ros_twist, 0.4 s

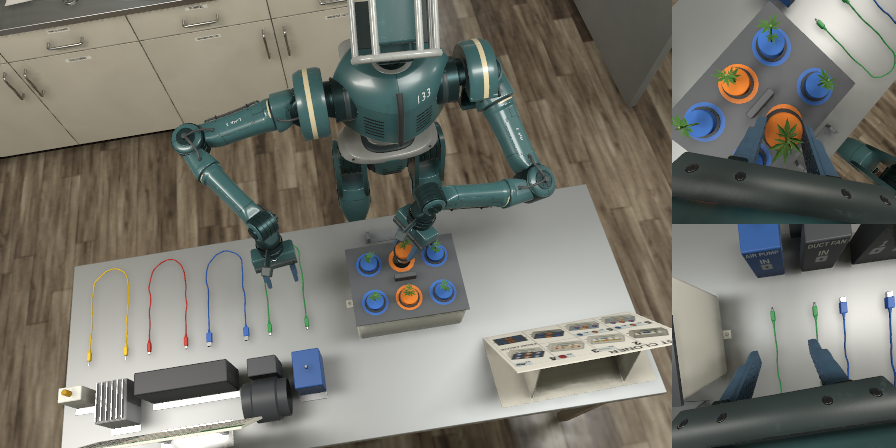R 406 -373 183, 33 3 -94, 10 -100 0, 62. L 398 -37 233, 16 -30 -94, -89 -46 0, 45. Base. Camera 980 -193 1617, -44 -1 -90, 15 99 -8

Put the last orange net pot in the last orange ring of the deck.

right_twist: {linear: {x: 0.000, y: 0.000, z: 0.000}, angular: {x: 0.00, y: 0.00, z: 0.00}}
right_gripper: {position: 0.062}
left_twist: {linear: {x: -0.010, y: -0.009, z: -0.034}, angular: {x: 0.00, y: 0.00, z: -0.02}}
left_gripper: {position: 0.035}
cmd_vel: {linear: {x: 0.000, y: 0.000}, angular: {z: 0.000}}
